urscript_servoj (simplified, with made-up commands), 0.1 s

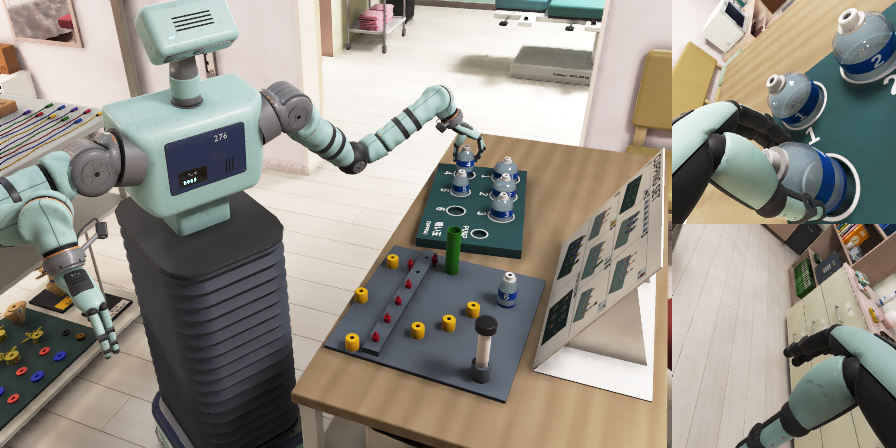R joints 14 86 10 126 100 -92 68, 428 -365 231, 0 0 -100, 100 0 0, 81, tips 13 -10 103, 18 89 104, 3 90 105. L joints -1 39 79 86 62 -105 18, 158 771 79, 0 -1 -100, -58 -81 1, 45, tips 13 -2 105, 20 -59 105, 5 -60 105. Torso joints 239. Base. Camera 1306 -507 925, -69 48 -53, 59 81 -3
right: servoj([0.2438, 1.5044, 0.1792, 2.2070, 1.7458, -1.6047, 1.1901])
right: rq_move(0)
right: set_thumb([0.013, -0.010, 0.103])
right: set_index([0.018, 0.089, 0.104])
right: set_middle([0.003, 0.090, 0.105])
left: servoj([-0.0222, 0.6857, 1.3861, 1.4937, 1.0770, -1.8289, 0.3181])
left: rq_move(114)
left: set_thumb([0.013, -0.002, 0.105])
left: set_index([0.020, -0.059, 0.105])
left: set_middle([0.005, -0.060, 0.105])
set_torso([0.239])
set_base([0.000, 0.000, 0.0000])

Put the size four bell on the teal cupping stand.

left: servoj([-0.0225, 0.6814, 1.3855, 1.5033, 1.0794, -1.8349, 0.3241])
left: rq_move(160)
left: set_thumb([0.014, -0.015, 0.105])
left: set_index([0.019, -0.051, 0.103])
left: set_middle([0.005, -0.056, 0.104])
set_base([0.000, 0.000, -0.0004])
